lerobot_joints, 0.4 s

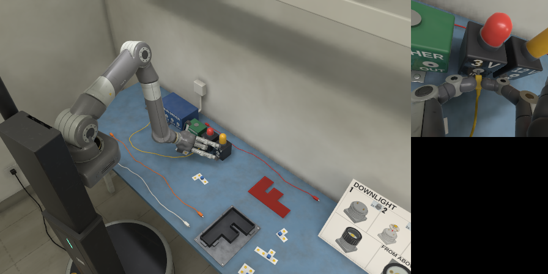R joints -5 70 -16 121 34 -62 103, 588 -193 43, 65 -42 -63, -25 -91 34, 6, tips 0 -17 157, 30 126 156, 0 12 159, -30 123 158. Torso joints 894. Base. Camera -423 -861 1324, 59 38 -71, 54 -84 -1
{"j1.pos": -5.5, "j2.pos": 69.6, "j3.pos": -16.0, "j4.pos": 120.8, "j5.pos": 34.1, "j6.pos": -62.1, "j7.pos": 103.0, "grip.pos": 4, "thumb_x.pos": 0.0, "thumb_y.pos": -17.0, "thumb_z.pos": 157.1, "index_x.pos": 30.3, "index_y.pos": 125.8, "index_z.pos": 156.0, "middle_x.pos": 0.0, "middle_y.pos": 12.1, "middle_z.pos": 158.7, "ring_x.pos": -30.3, "ring_y.pos": 123.4, "ring_z.pos": 158.0, "t1.pos": 894.5, "forward.pos": 0.0, "left.pos": 0.0, "turn_left.pos": 0.0}

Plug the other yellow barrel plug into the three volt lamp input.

{"j1.pos": -5.3, "j2.pos": 69.7, "j3.pos": -16.1, "j4.pos": 119.1, "j5.pos": 33.7, "j6.pos": -60.3, "j7.pos": 102.0, "grip.pos": 0, "thumb_x.pos": 0.0, "thumb_y.pos": -5.9, "thumb_z.pos": 150.5, "index_x.pos": 30.3, "index_y.pos": 128.0, "index_z.pos": 153.7, "middle_x.pos": 0.0, "middle_y.pos": -5.9, "middle_z.pos": 147.3, "ring_x.pos": -30.3, "ring_y.pos": 124.3, "ring_z.pos": 157.4, "t1.pos": 894.4, "forward.pos": 0.0, "left.pos": 0.0, "turn_left.pos": 0.0}
